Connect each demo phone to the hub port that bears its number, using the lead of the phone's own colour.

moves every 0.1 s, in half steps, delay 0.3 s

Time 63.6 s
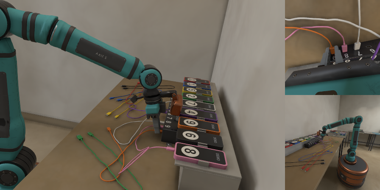C522 R528623456526597495520500598015

hold
R498498499499500497500
hold
R496494500
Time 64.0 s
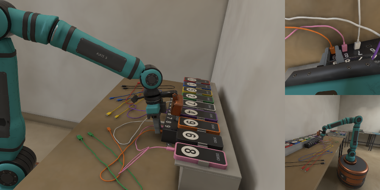C522 R529623456526596495521500598025

R496480500
R493462501500494500500
R490442502500478500500
R486430502500460500500
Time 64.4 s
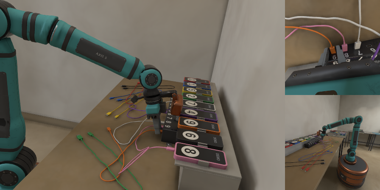C522 R529622455527596494521500598025

R477422503500442500500
R466422502500430500500
R450430504500424500500
R437438504500424500500
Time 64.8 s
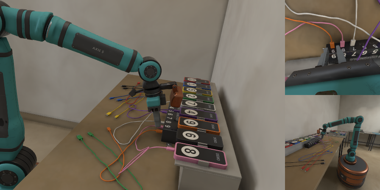C522 R527613456527596498506500600025

R425454506500422500500
R417468504502422501500
R412482504502422501500
R410490505499422502500
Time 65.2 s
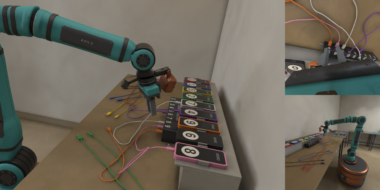C522 R518601456525596510462501592025

R408496504499422502500
R408498504499422502500
R408502504499422502500
R408508504499422502500
